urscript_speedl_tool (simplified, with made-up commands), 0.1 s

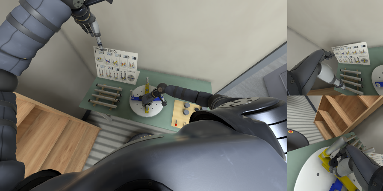R 27 735 301, 0 100 0, -97 0 -25, 15, tips 16 26 125, 15 68 126, 6 45 69, -10 41 62, -22 40 56. L -211 280 447, 0 100 0, 34 0 -94, 96, tips 15 12 123, 21 -106 124, 4 -106 125, -13 -107 122, -28 -104 102. Base. Head -20 62. Camera 820, 0 88 47, 100 0 0

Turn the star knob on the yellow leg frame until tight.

right: speedl(in_tool([0.003, 0.005, 0.003, 0.00, 0.00, 0.00]), a=5)
right: rq_move(200)
right: set_thumb([-0.010, -0.013, 0.000])
right: set_index([0.007, 0.012, 0.000])
right: set_middle([0.000, 0.000, 0.000])
right: set_ring([0.000, 0.000, 0.000])
right: set_little([0.000, 0.000, 0.000])
left: speedl(in_tool([0.000, 0.000, 0.000, 0.00, 0.00, 0.00]), a=5)
left: rq_move(0)
left: set_thumb([0.000, 0.000, 0.000])
left: set_index([0.000, 0.000, 0.000])
left: set_middle([0.000, 0.000, 0.000])
left: set_ring([0.000, 0.000, 0.000])
left: set_little([0.000, 0.000, 0.000])
set_base([0.000, 0.000, 0.00])
set_head([0.00, 0.00])
